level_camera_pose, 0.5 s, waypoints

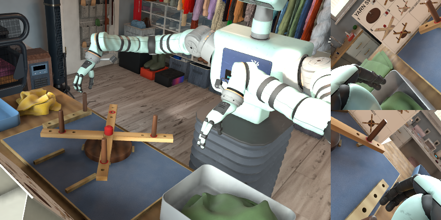R -280 543 1168, 0 100 0, -60 0 -80, 37, tips 13 14 104, 18 64 105, 4 64 105. L 177 474 755, 0 100 0, 67 0 74, 81, tips 13 10 103, 18 -89 104, 3 -90 105. Base. Camera 678, 4 46 89, 100 -9 0
R430636542500600500440500420037t500500500i500500500m500500500 L544618439500600500567500574081t500500500i500500500m500500500 B500500500

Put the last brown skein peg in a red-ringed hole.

R430642542500600501440500420031t500505500i500495500m500495500 L544618439500600500567500575081 B500501500
